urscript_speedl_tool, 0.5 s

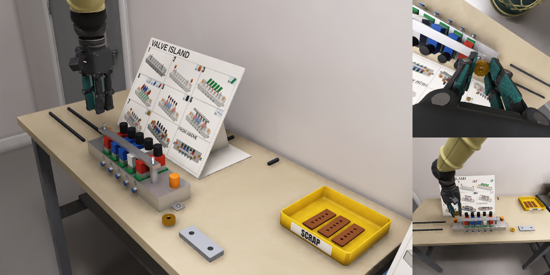R -277 405 1005, 0 100 1, -78 -1 63, 25. Camera 570, 0 45 89, 100 0 0

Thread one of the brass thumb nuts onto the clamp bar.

speedl(in_tool([-0.001, -0.015, 0.029, 0.01, 0.00, -0.19]), a=5)
rq_move(254)
